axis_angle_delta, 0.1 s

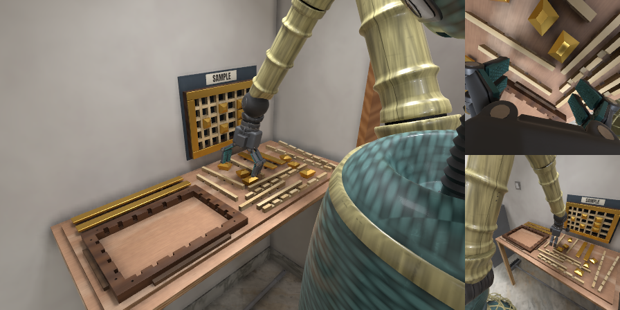R 594 -374 94, 17 17 -97, -98 -6 -18, 112. Camera 96 335 533, 55 -73 -41, -81 -59 -3

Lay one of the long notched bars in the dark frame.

position: -2.8 -4.9 0.1; rotation: -0.46 0.54 -0.71 7.1
